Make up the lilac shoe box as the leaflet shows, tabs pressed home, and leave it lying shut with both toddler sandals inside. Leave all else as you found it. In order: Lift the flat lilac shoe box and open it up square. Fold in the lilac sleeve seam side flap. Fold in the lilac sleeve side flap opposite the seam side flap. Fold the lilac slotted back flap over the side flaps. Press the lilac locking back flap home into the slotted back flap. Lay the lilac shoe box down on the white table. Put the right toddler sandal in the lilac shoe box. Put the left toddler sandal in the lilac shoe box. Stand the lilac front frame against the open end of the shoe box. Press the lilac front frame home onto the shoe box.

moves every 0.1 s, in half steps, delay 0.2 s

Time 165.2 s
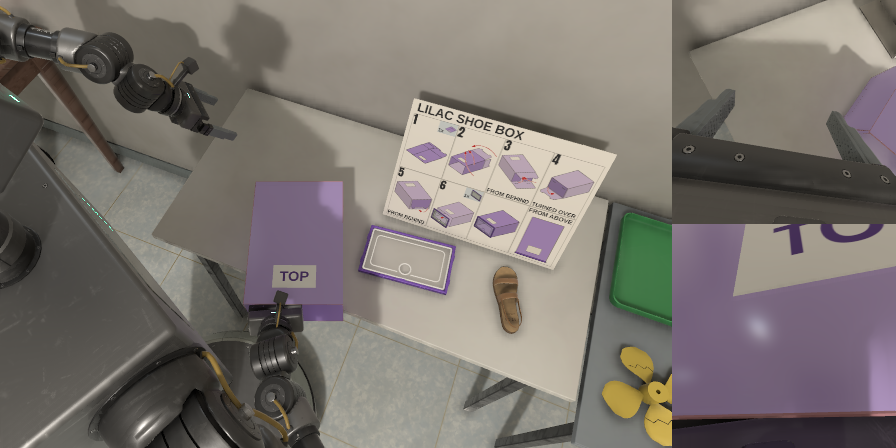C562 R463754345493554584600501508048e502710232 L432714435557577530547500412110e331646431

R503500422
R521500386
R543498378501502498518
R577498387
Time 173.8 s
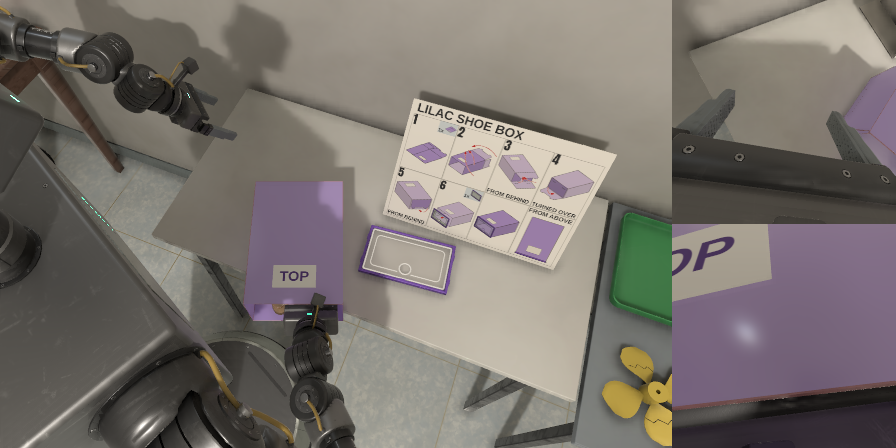C562 R483754345499553585600499502048e513704230 L432715436557577530547500412110e331646431

R515498397493510508500e512458420
R532494383492518511488e515446410
R563490393487528516500
R591484413483534523500
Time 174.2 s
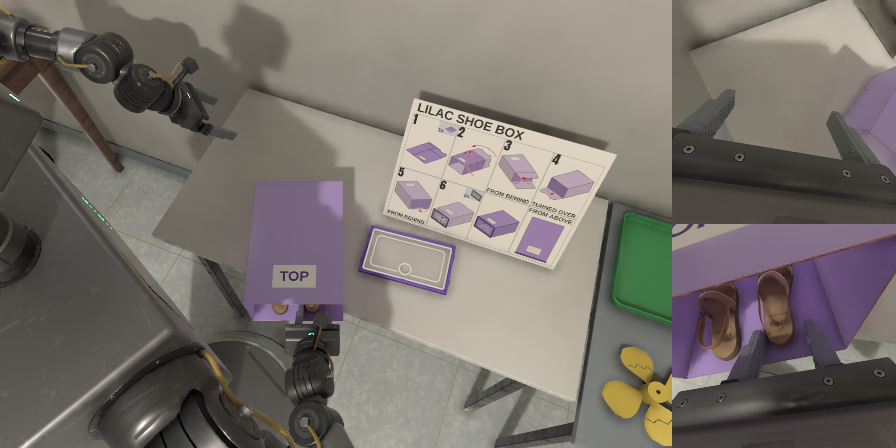C562 R486754328502557582600504495048e515697217 L432714435557577530547500412110e331646431

R616480433480540528500
R627476446478544529500
R629476451477546531500
R627476455477546531500
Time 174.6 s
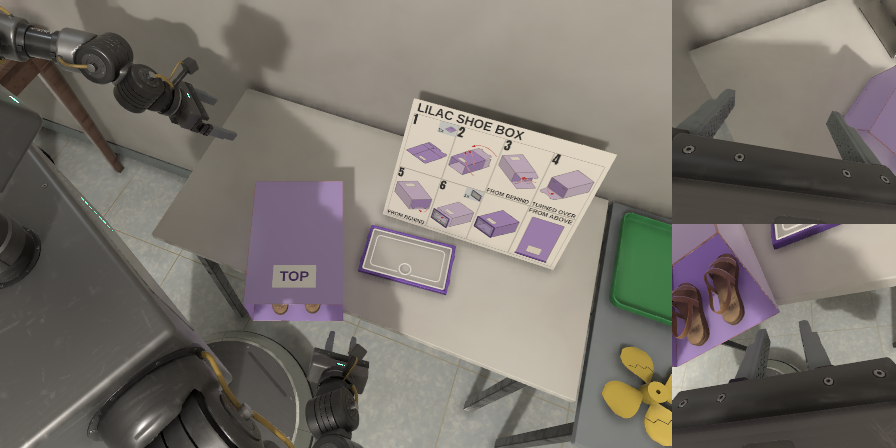C562 R509749312512569571592520465036e525681207 L432714436557577530547500412110e331646431

R624478460476550532500
R621480470472554535500
R606486489471556537500
R591490508470558538500
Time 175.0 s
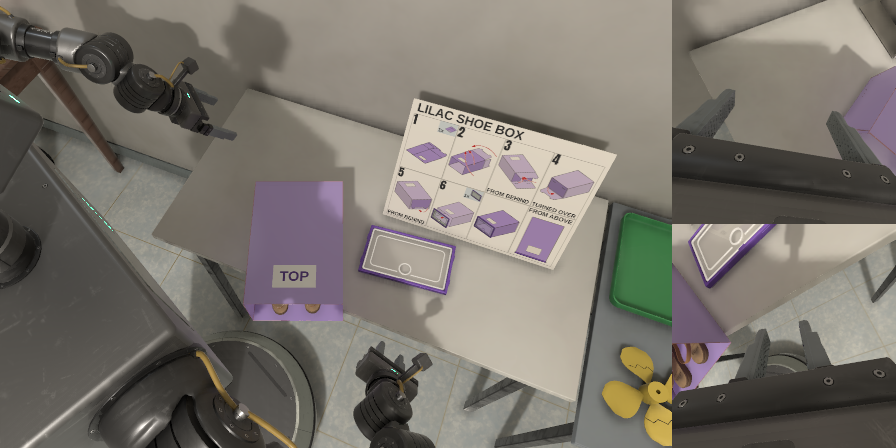C562 R530746306516581556573529438036e537666208 L432714435557577530547500412110e331646431

R568496539469560540500e557502622
R544500562469560540500e553512654
R515506590469558540500e541524681
R490512606470554538500e527518694
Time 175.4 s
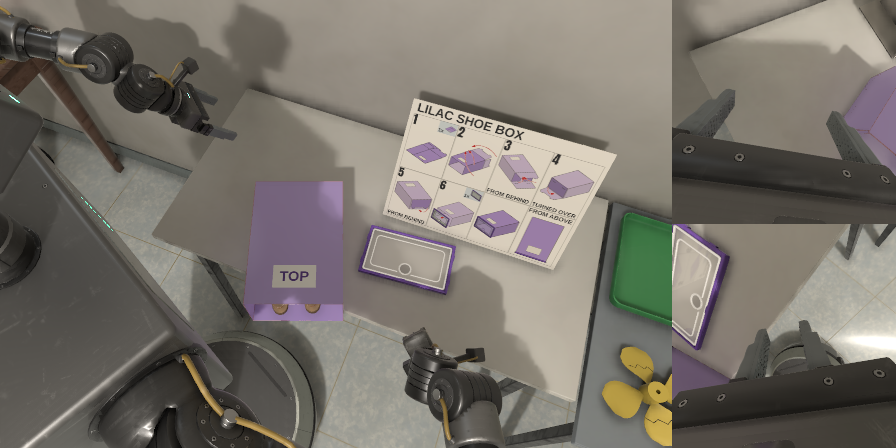C562 R545745311512593534535528411036e547664227 L432714435557577530547500412110e331646431

R470514623471552537500e518494706
R460516624473548533500e507472702
R459514621476544528500e490468686
R462514609479540525500e474478661
